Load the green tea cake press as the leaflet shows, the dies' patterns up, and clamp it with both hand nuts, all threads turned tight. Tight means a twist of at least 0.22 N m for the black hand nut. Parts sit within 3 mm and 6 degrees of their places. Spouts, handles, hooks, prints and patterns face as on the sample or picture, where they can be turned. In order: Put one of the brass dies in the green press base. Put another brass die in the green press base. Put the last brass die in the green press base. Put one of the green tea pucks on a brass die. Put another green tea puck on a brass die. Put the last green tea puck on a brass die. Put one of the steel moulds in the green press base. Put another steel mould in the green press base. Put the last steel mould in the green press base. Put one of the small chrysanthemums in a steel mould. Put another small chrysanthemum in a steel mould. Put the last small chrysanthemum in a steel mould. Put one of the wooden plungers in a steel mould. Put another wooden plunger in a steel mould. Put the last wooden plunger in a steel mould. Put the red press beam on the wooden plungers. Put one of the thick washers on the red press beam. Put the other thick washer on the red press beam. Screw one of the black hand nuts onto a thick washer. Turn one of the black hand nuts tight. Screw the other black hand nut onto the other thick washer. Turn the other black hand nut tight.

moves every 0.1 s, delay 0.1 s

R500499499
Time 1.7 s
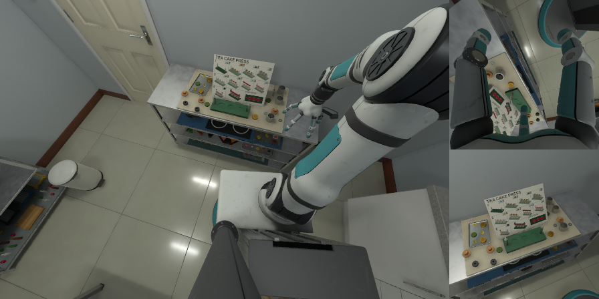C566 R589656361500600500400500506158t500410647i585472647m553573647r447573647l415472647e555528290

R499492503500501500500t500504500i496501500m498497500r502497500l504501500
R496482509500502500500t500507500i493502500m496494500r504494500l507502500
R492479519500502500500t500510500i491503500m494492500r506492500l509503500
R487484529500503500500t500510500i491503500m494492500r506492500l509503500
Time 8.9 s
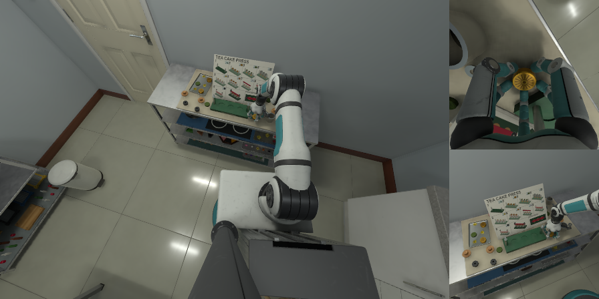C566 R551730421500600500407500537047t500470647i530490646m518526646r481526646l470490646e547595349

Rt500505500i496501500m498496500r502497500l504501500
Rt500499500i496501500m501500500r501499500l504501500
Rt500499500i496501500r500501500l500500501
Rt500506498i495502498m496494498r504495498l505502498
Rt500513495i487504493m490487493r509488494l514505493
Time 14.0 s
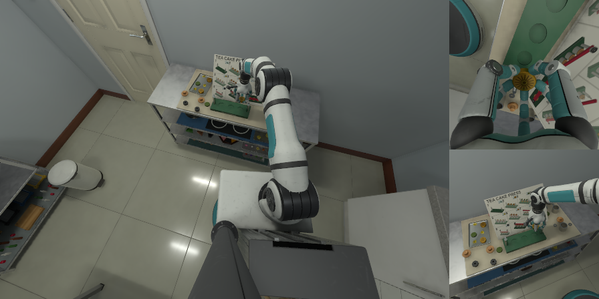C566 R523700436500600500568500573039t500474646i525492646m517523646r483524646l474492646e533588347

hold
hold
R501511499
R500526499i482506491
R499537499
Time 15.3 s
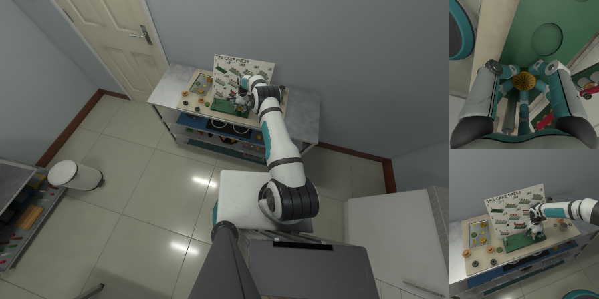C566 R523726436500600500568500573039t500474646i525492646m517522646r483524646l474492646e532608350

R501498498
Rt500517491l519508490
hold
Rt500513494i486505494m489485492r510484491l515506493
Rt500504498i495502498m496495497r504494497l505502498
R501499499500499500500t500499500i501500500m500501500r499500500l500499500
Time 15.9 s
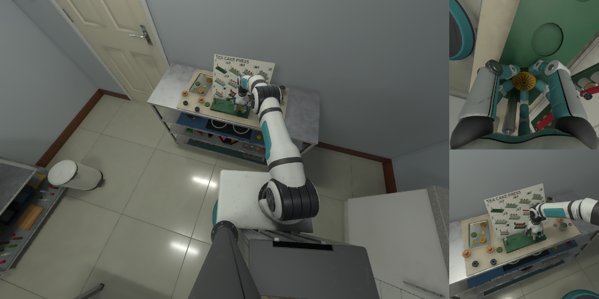C566 R523725436500600500568500573040t500474646i525492646m517523646r483524646l473492646e532608350

hold
R501499499500501500500t500499500m500500499r499500500l499500500
R501499498500501500500t500499500i500500499m500500499r500501500
R500499498500499500500t500497500i502499500m502502500r499502500l497499500
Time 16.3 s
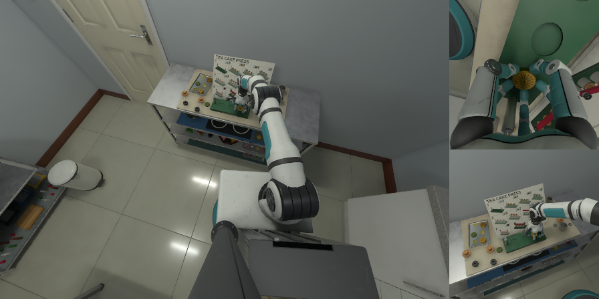C566 R523725436500600500568500573043t500472647i527492646m518524646r482525647l472491647e532609350

Rt500492500i506498500m504505500r496505500l494498500
R501499499500501500500t500493500r496506500l493497500
R501499499500501500500t500496500m502503500r497504500l495498500
R501497499500499500500m500500501l498499500
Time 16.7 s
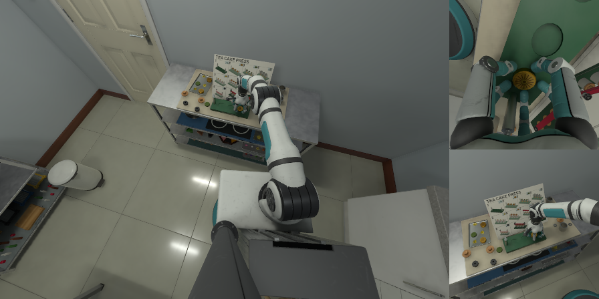C566 R523725436500600500568500573055t500465647i532490646m521529646r479530646l467489646e532609350

R501485499
R501471499r500499500l501501500
R501458499r501498500
R501453498
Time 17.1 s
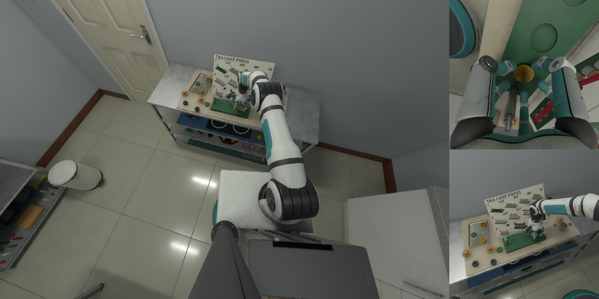C566 R523715436500600500567500574055t500465647i533490646m521528647r478530646l466489646e532599349

R501455499
R501461498r501499500
R501470499
R501479499
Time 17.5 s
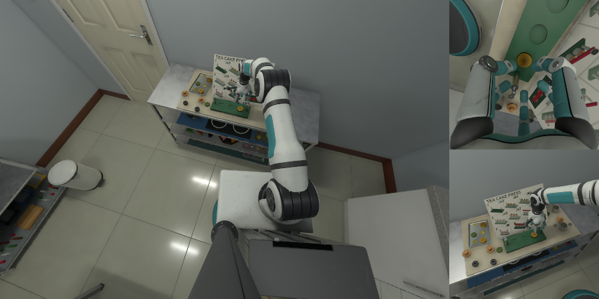C566 R523699436500600500567500574054t500465647i533490646m521528647r479529646l466489646e533587347

R501489499
hold
hold
R501499498
hold
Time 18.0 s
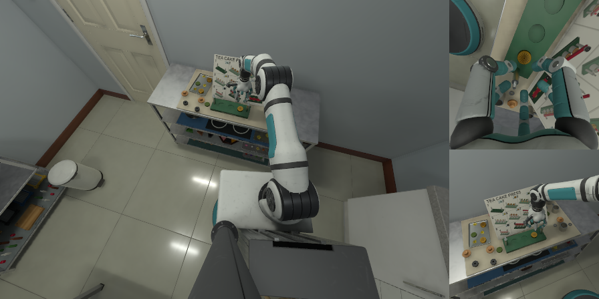C566 R523696436500600500567500574054t500465647i533490646m521528647r479528646l466489646e533586346

R500497497
R497492486
R493485473
R490479461
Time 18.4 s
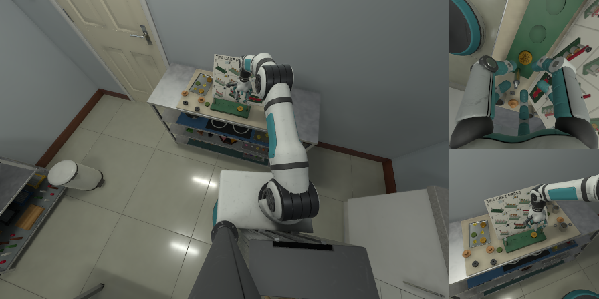C566 R522694432500600500567500574054t500465647i533490646m521528647r479528646l466489646e532578343

R488476454
R487474451
R487474452
R488477457
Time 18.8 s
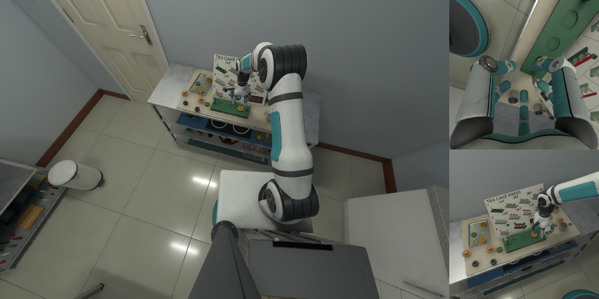C566 R517686416500600501567499574054t500465647i533490646m521528647r479528646l466489646e530562335

R491481463
R493485472
R495489480
R498494489
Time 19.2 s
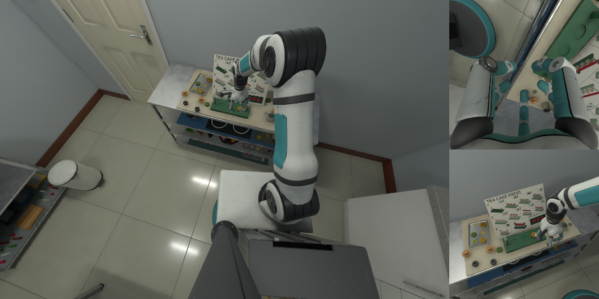C566 R512677401500600501567499574054t500465647i533490646m521528647r479528646l466489646e529549324

hold
hold
hold
hold
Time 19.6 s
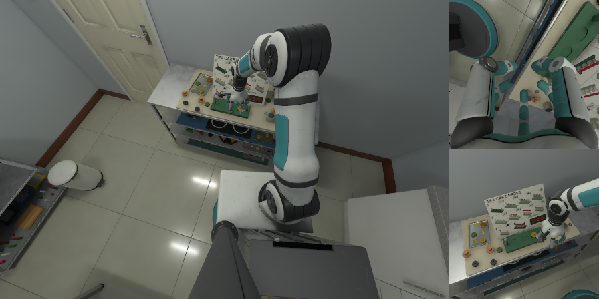C566 R512676398500600500567500574054t500465647i533490646m521528647r479528646l466489646e529547322

hold
B502501500
B506504500
B513508500
B520512500
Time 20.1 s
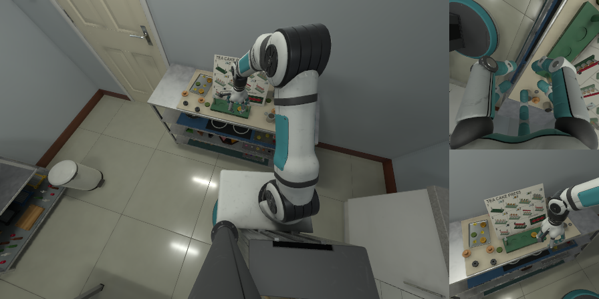C566 R511676398500600500567500574054t500465647i533490646m521528647r479528646l466489646e528547323

B526516501
B532519501
B537523500
B542525500
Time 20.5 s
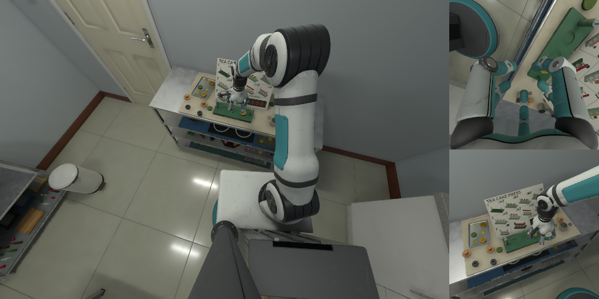C566 R511676399500600500567500574054t500465647i533490646m521528647r479528646l466489646e528547323

B545527501
B547529501
B549530501
B550530501
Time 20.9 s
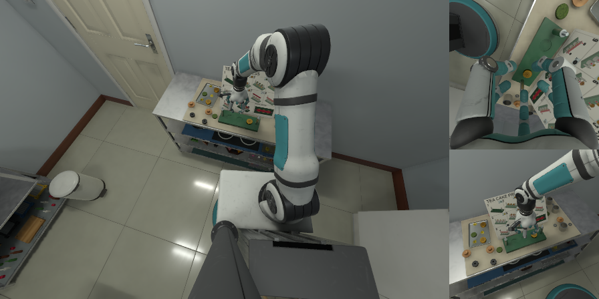C566 R511676398500600500567500574054t500465647i533490646m521528647r479528646l466489646e527547325

B550530501
B548530500
B546528501
B543526501
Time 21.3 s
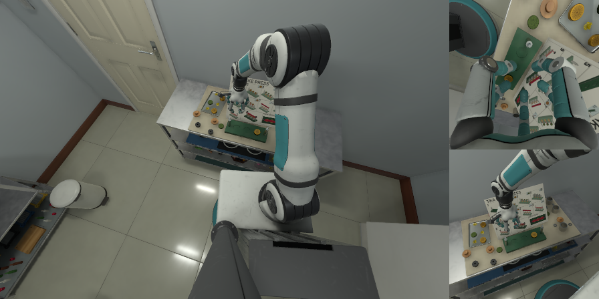C566 R512676398500600500567500574054t500465647i533490646m521528647r479528646l466489646e527547324

B540524501
B535521500
B529517500
B523514500
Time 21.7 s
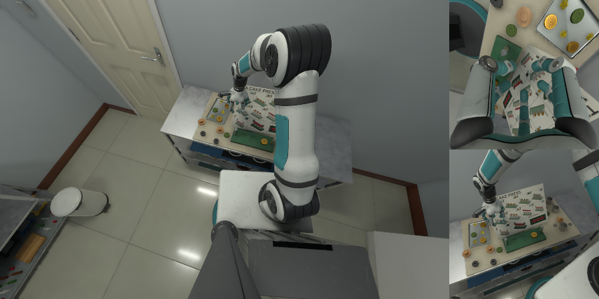C566 R512676398500600500567500574054t500465647i533490646m521528647r479528646l466489646e529547323

B516510501
B509506500
hold
hold
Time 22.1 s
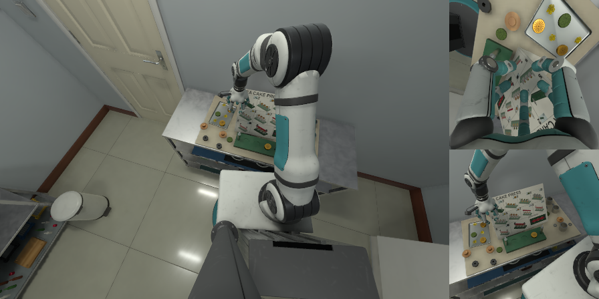C566 R512676397500600500567500574054t500465647i533490646m521528647r479528646l466489646e529547321

hold
hold
hold
hold
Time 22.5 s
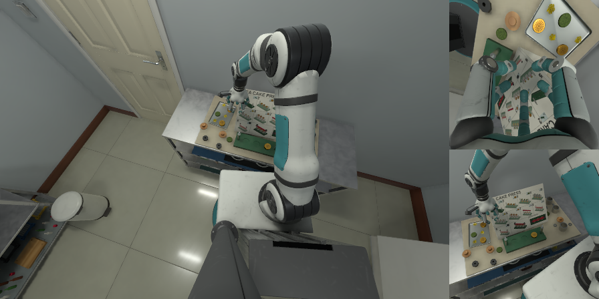C566 R512676398500600500567500574054t500465647i533490646m521528647r479528646l466489646e529547322

hold
hold
R501500499
R501506499e500508501
R501514499e500516501
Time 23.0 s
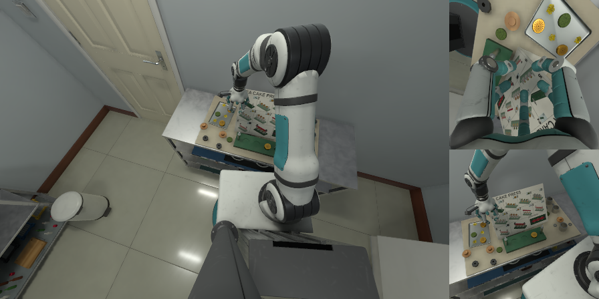C566 R512676398500600500567500574054t500465647i533490646m521528647r479528646l466489646e529547322

R501520499e500521501
R501520499e500521501
R501516499e500519499
R501508498e500512499
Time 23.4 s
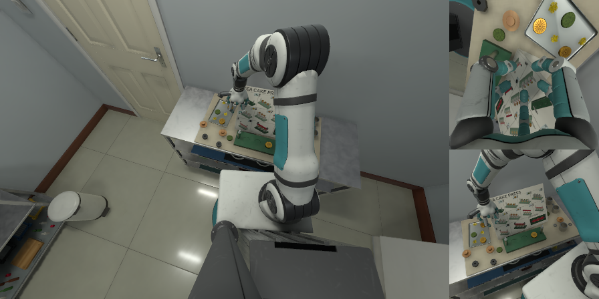C566 R512677398500600500567500574054t500465647i533490646m521528647r479528646l466489646e529549322

hold
R501499499
hold
hold
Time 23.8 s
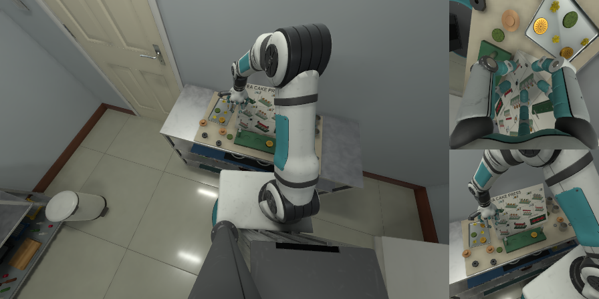C566 R512676398500600500567500574054t500465647i533490646m521528647r479528646l466489646e529547322

R496489504t500501500m499499499
R489481510
R479484519t500505498i494502498m495494497r504495498l506502498
R473495528500499500500t500501500i500500501m500499500r500499500l501500500
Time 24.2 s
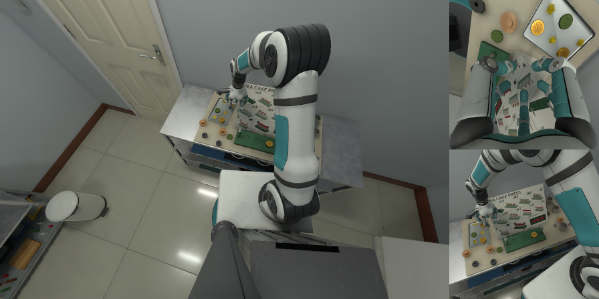C566 R509672400500600500567500574053t500466647i533490646m520527646r479528646l466489646e528547322

R472508534t500501500i499500500m500499500r501499500l502500500
R475518535t500506498i492502497m496494497r505493497l508502497
R483527533500499500500t500500501i499500501m500501501r500500501l500500501
R492532532t500502499i497501499m498498499r502498499l503501499
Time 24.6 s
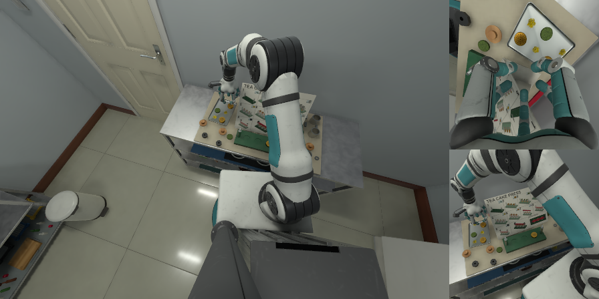C566 R498675414501600499567500574046t500469646i530490646m518524645r482525646l470490646e522559331

R503535532501499501500t500497501i504499502m502504502r498503502l497499502
R512535530
R519534527t500498501
R522533524501499500500m501501501
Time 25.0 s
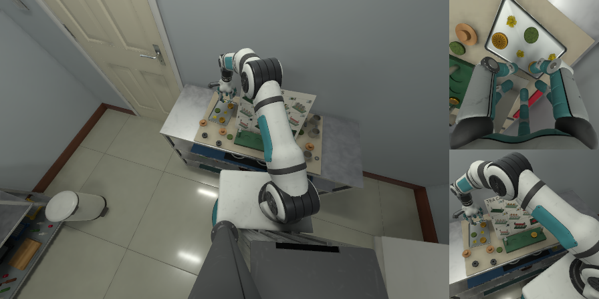C566 R498692429500600499566501575047t500468646i530490646m518525646r482525646l471490646e522583343

R519531518
R514528512
R507522506
R504515502
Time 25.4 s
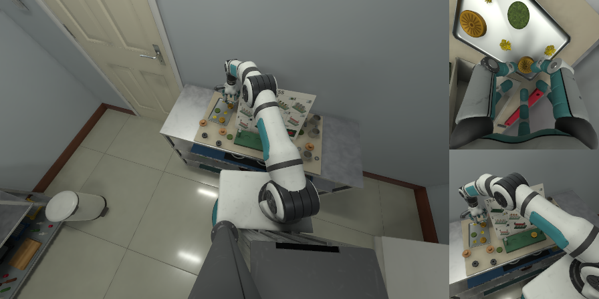C566 R504704437500600499565500576048t500468646i530490647m519526647r482526647l470490647e524596347

R502508500
hold
hold
R501499499
